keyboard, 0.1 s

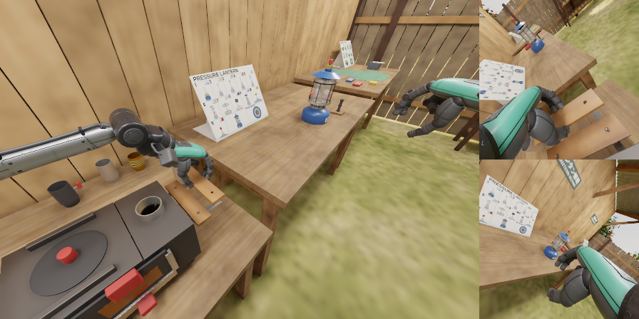R 393 170 372, -2 89 46, -5 -46 89, 46, tips 16 16 124, 24 77 126, 6 77 125, -10 40 66, -21 40 59. L -111 342 350, 2 100 1, -71 2 -71, 34, tips 15 -23 124, 24 -71 125, 6 -71 125, -10 -43 56, -22 -42 51. Base. Head -3 23. Camera 537, 1 61 79, 100 -1 0

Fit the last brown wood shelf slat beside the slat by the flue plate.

R> x1 L> f2 e1 x15
